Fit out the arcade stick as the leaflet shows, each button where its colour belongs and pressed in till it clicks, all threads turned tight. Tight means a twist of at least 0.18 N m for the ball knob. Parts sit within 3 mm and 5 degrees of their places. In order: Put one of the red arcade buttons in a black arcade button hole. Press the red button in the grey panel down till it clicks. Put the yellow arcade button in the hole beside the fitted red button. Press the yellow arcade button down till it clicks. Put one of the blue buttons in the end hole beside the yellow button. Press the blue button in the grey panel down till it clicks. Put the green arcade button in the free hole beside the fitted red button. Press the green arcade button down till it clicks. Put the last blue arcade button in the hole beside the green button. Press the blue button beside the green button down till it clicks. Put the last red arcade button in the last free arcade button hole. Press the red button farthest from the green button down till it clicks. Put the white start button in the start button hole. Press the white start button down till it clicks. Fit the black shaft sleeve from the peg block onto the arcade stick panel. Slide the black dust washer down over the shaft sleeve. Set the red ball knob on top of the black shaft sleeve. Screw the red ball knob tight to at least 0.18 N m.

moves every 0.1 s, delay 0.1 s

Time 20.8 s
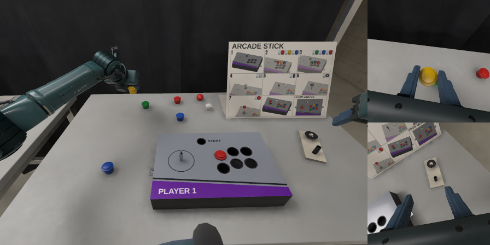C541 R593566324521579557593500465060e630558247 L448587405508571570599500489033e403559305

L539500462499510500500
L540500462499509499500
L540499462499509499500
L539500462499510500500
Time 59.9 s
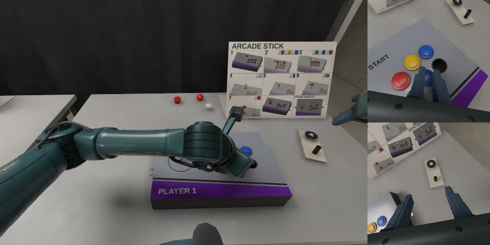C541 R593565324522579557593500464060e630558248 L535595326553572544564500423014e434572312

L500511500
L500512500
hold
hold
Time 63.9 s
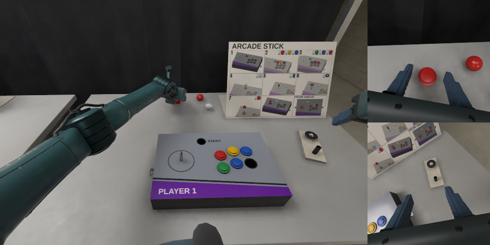C541 R593565324522579557593500464060e630558248 L488608423519567572597500474049e449563315

L500500500499500500460
L500500500500500500460
hold
L500500500
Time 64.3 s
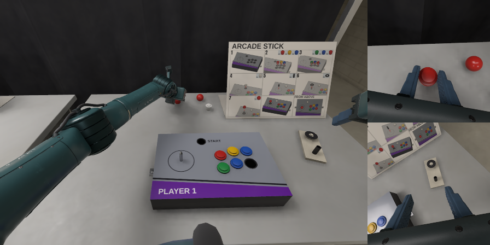C541 R593565324522579557593500464060e630558248 L488608423519567572597500474033e449563315

hold
hold
L500489500
L501478498
L505469490499501500500
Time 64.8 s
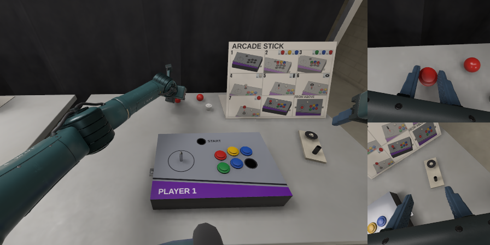C541 R593565324522579557593500464060e630558248 L489603423519567572597500474033e446561316

L510467479499503500500
L515474467500506500500
L519485457500509500500
L522492453499510500500
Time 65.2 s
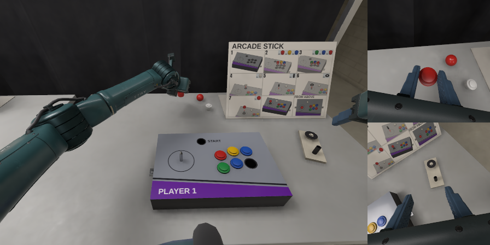C541 R593565324522579557593500464060e630558248 L495591410525567570594500466033e433561315

L523493452499509500500
L523493452500509499500
L523494452499509499500e486500497
L522494452499509500500e491500498
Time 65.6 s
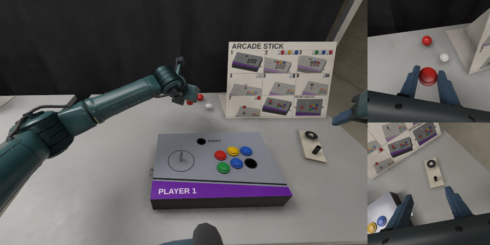C541 R593565324522579557593500464060e630558248 L505588389534567566589500454033e424563313

L522493452500509500500e494502498
L523493452500509500500
L522493452499509500500
L523493451499509500500
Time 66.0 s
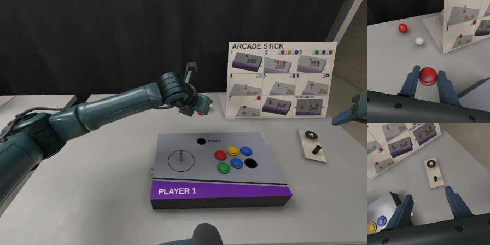C541 R593565324522579557593500464060e630558248 L516584365544567560581500441033e423564312

L523493452499509500500
L523493452499509500500
L523493451500509500500
L522493452500509500500
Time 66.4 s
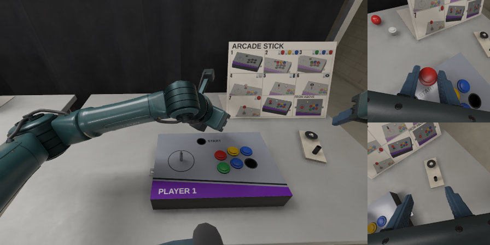C541 R593565324522579557593500464060e630558248 L527581344551567554572500431033e426565313

L521493453500509500500e515497504
L521494454500509500500
L520497457500509500500
L515507467499508499500
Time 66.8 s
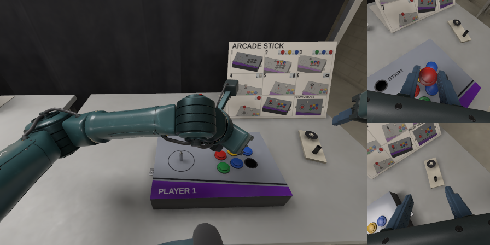C541 R593565324522579557593500464060e630558248 L535579327557567548564500423033e434564314

L510517479499506500500
L505522489500504500500
L502520495500503500500
L500513499
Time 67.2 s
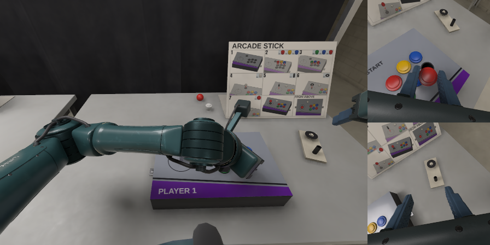C541 R593565324522579557593500464060e630558248 L538588321560567543558500419033e435569313

hold
L500501500500500500500
hold
L501500501
L506501504
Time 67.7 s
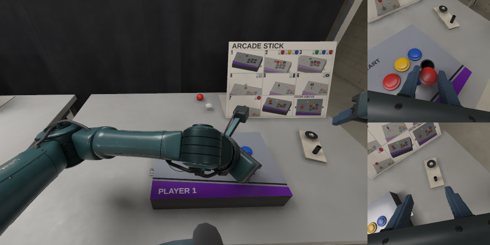C541 R593565324522579557593500464060e630558248 L539589321560567543558500418033e434570312

L511502508
L514504509
L514505509
L511505508
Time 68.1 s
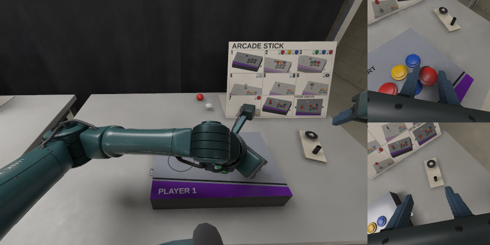C541 R593565324522579557593500464060e630558248 L544591325560567543558500418033e439570313

L507505505
L503507502
L501508500
L500510500
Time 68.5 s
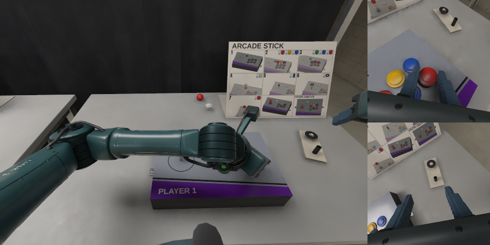C541 R593565324522579557593500464060e630558248 L546594326560567543558500418033e440572312

L500511500
L500508500
hold
hold
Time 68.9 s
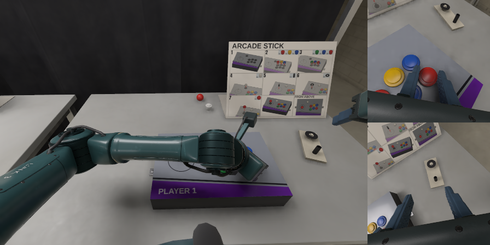C541 R593565324522579557593500464060e630558248 L546597326560567543558500418033e440573311

hold
L500500500500500500510
L500500500500500500507
hold
hold
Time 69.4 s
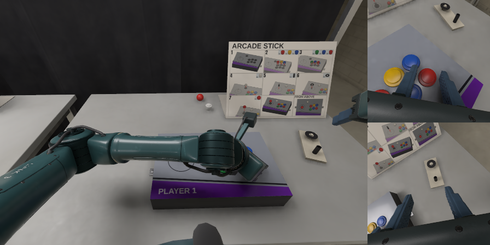C541 R593565324522579557593500464060e630558248 L546597326560567543558500418040e440573311

L500496500
L500489500
L500488500500500500474e501490504
L500494500
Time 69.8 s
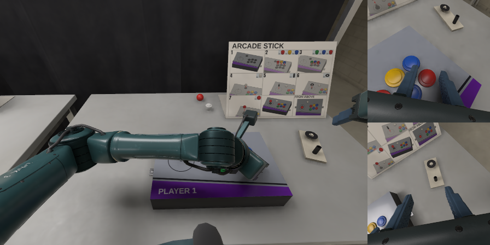C541 R593565324522579557593500464060e630558248 L546594326560567543558500419036e440571312

hold
hold
hold
hold
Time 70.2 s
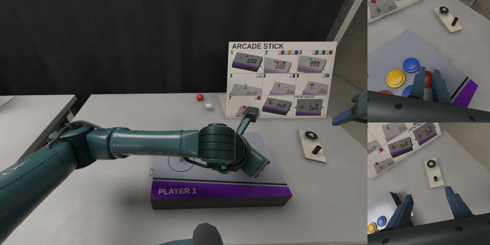C541 R593565324522579557593500464060e630558248 L546593326560567543558500419014e440571313

L500503500
L500508499
L500511499
L500512500
L499512500
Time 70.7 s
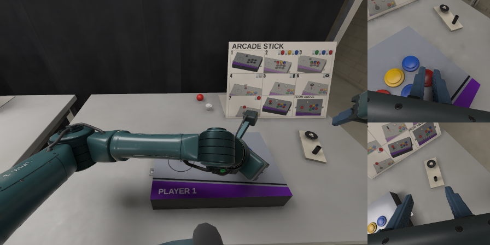C541 R593565324522579558593500464060e630558248 L546596326561566543558500418014e440573312

hold
hold
L499511501
hold
R496502505500500500494 L498505501
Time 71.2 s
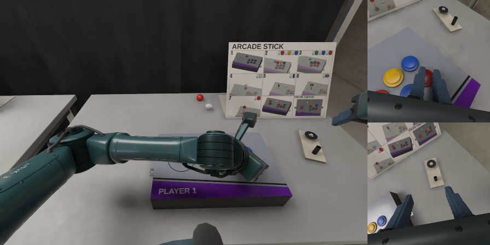C541 R593565324522579558593500464060e630558248 L546596326562565544558500418014e440573312

R488505512501499500500 L497494501
R477509520 L489482503499497502540
R467511527502498499500e484508537 L474472505499493501540
R461512532503497499500e481504539 L459474508498489501540
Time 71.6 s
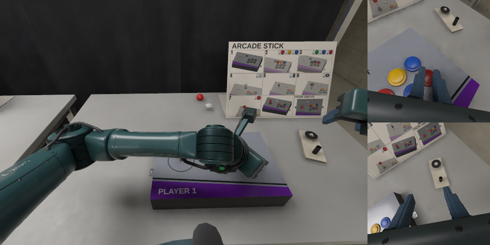C541 R586568330521578559594501465054e625562259 L542590326559567545560500420023e436569313

R459514533503497499500e479502538 L450481509498487501533
R459515534503497499500e476503537 L446486510498487501500
R458514534503497499500e474500536 L445488509498486501500
R458514534503497500500e473500533 L445488509498486501500
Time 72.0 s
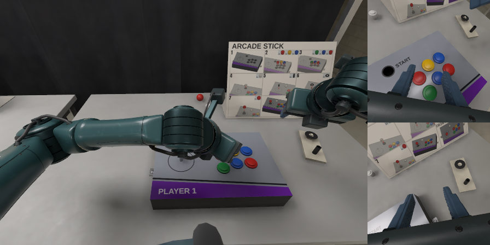C541 R567574344520575563595500470054e614563276 L520582330549569553574498433059e421566311

R459515534503497500500 L445487509497486501500
R459515534503497499500 L445488509497486502500
R458515534503497499500e468497528 L444488509498485502500e462485484
R459514534503497500500e468494525 L445488509498486501500
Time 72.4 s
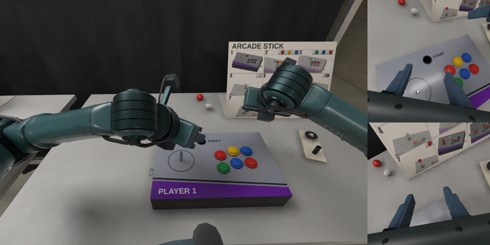C541 R549581359518572566596500474054e600564289 L496577333536572559587497450060e404561305

R459514535503497500500e464499523 L445487509498486501500
R459515536503497500500 L444488509497486502500
R462516537503497500500e464496518 L445488509497486501500
R470516537503497500500e468489516 L445487508498486501500
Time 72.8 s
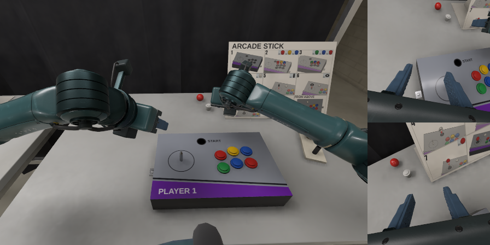C541 R530587374516570570597500478054e583562299 L471571336522574563595497470060e387554293

R481515535502498500500e476488511 L445488508498486502500
R491514533e478491509 L445488508498486502500
R498514533501499501500e481496506 L445488508498486501500
R502515533 L446489507498486501500
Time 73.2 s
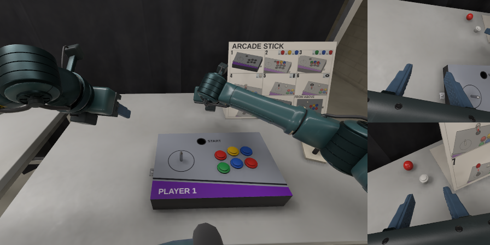C541 R523594391515568572598499480054e573558303 L444565339506577564600498494060e376548279

R506515533501499500500 L449491507498486501500
R507515530 L460498505498487501500
R506513525e479497503 L479509502498489501500
R505508517e485494503 L493512501499493501500
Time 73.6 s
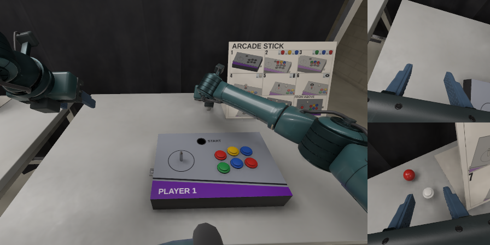C541 R524600403515567573598499481054e562558304 L427563341494578562599499511060e371546270

R504503508e495496501 L499507500500497501500
hold
hold
hold
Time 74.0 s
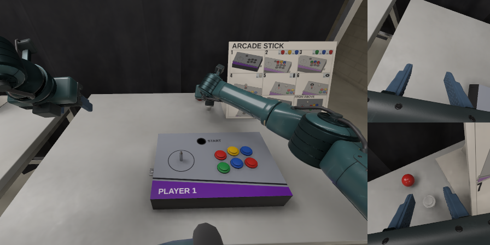C541 R525601406514567573598499481054e561557305 L427566341491579561599500516060e371546271

hold
R498506503
R497511505501500501500
R496514504
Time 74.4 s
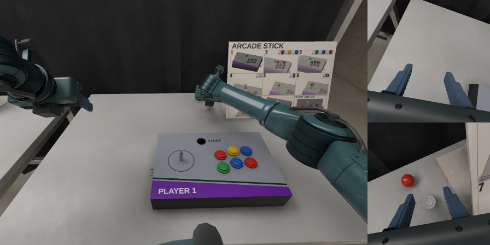C541 R524603407514567573598500481054e558558305 L427566341491579561599500516060e371546271

R499514502500500500500
R499514501
R500512500
R500508500
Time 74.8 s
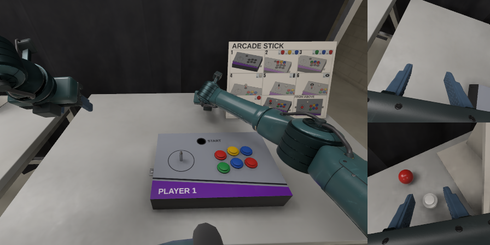C541 R524610408514567573598500481054e555560304 L427566341491579561599500516060e371546271

hold
hold
R500499500500500500460
R500499500500500500460
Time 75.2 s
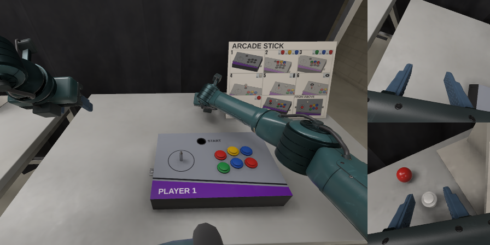C541 R524610408514567573598500481052e555561304 L427566341491579561599500516060e371546271

R500500500500500500460
R500500500500500500460
R500500500500500500466
hold
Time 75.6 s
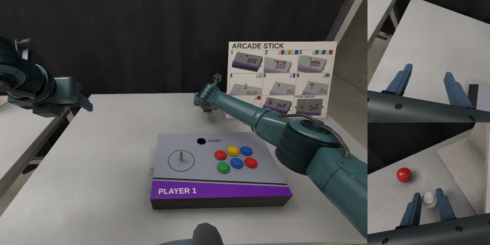C541 R524610408514567573598500481027e555561304 L427566341491579561599500516060e371546271

hold
hold
R500490499
R499480495
R496474484
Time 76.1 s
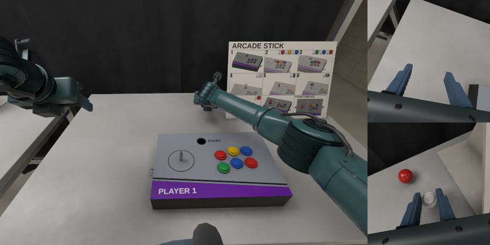C541 R524606407514567573598500481027e558559304 L427566341491579561599500516060e371546271

R494473472
R493474463
R492478457
R491482455499498500500
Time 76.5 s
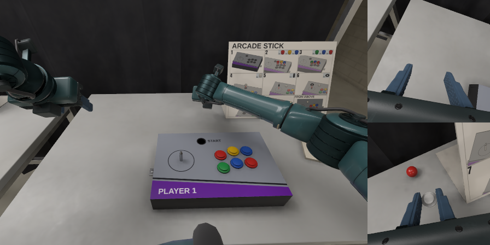C541 R521594391514566574598500481027e572556303 L427566341491579561599500516060e371546271

R492485454499495500500
R493489453499490500500
R492492452500486500500
R492495451500484500500
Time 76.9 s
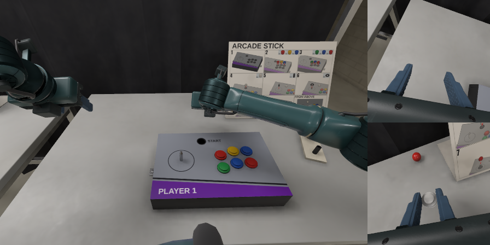C541 R518589370503566575600501496027e586556299 L427566341491579561599500516060e371546271

R493497450499484499500e530497486
R494497449499484499500e527496486
R494497451499484500500e526498485
R494499455499484500500e521500486
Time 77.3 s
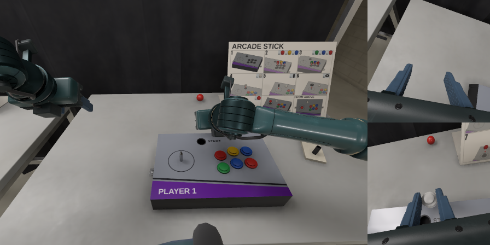C541 R516587348485567573598500520027e598555293 L427566341491579561599500516060e371546271

R494502460500486500500e517499488
R496509474500490500500e512504490
R498514489499493500500
R498512497
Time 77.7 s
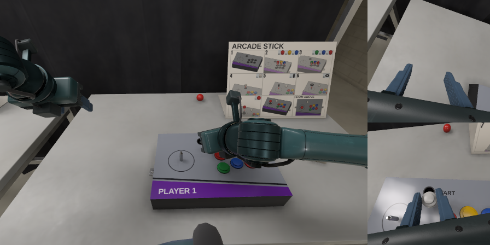C541 R514590336473567570593500536027e604556289 L427566341491579561599500516060e371546271

R499504499500499500500
hold
R501500500
R500501502
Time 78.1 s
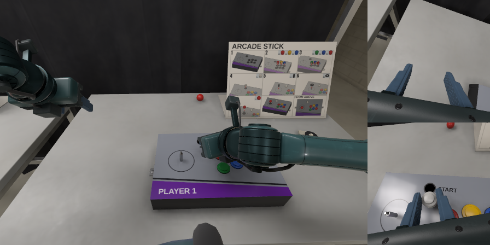C541 R514591336473567569593500536027e604557288 L427566341491579561599500516060e371546271

R497501507
R495502513
R495502517
R494503516
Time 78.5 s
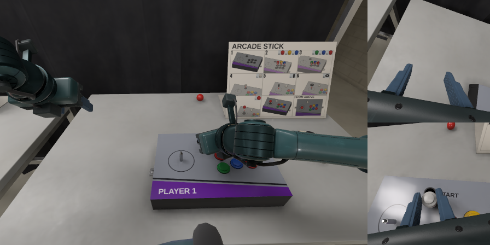C541 R512592341473567569593500536027e602557290 L427566341491579561599500516060e371546271

R495505512
R497506508
R499507504
R500508501
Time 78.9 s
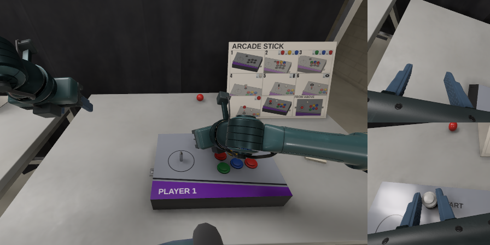C541 R511595345473567569593500536027e600559291 L427566341491579561599500516060e371546271

R500510500
R500511500
R501507500
R501502500
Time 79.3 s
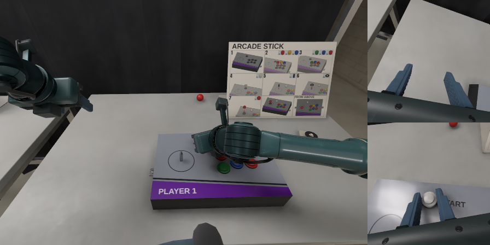C541 R510598345473567569593500537027e600561290 L427566341491579561599500516060e371546271

hold
hold
R501500500500500499510
R501500500500500499507
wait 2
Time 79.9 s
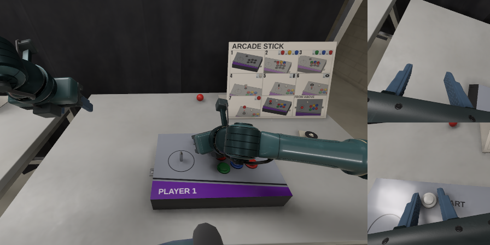C541 R511599345473567569593500536034e600561290 L427566341491579561599500516060e371546271

R499496500
R500488499e501491502
R500487499500500501478e501490502
hold
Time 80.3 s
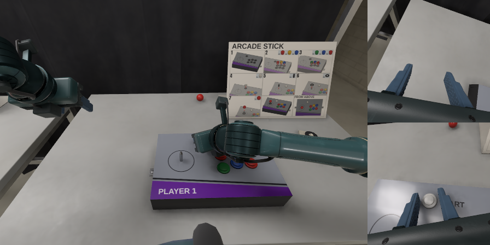C541 R511595345473567569593500536030e600558291 L427566341491579561599500516060e371546271

R500499500500500500500
hold
R499503500
R500509500
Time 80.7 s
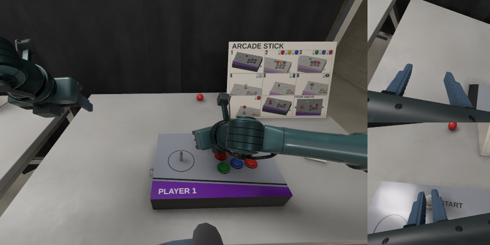C541 R511594345473567569593500536012e600558291 L427566341491579561599500516060e371546271

R500512500
R500512500
R501513499
hold
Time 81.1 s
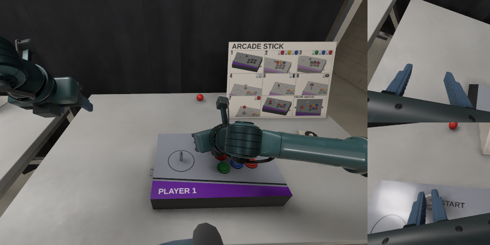C541 R510597345472565571593500537012e600561291 L427566341491578561599500516060e371546271

hold
R501512499
hold
R501506499
R502496499
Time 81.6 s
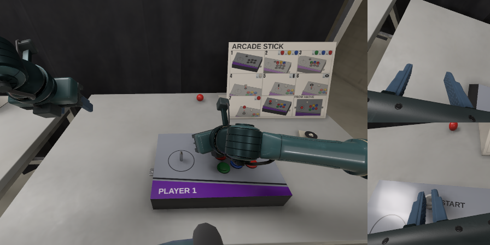C541 R511597345472565571593500536012e600560291 L427566341491579561599500516060e371546271

R511486501497503499524
R525478504498508500500
R540484505498512500500e519487488
R551494506498515500500e524490482
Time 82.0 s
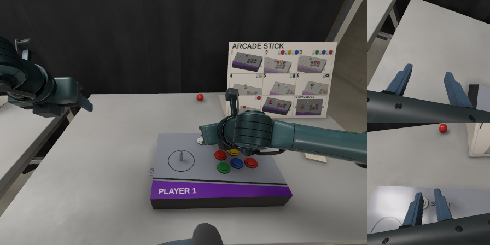C541 R521590346480568571597501526030e605556288 L427566341491579561599500516060e371546271

R555501505498517501500e523495479
R556502504498517501500e523497477
R556502502498516500500e522496476
R556502501498517500500e521495476
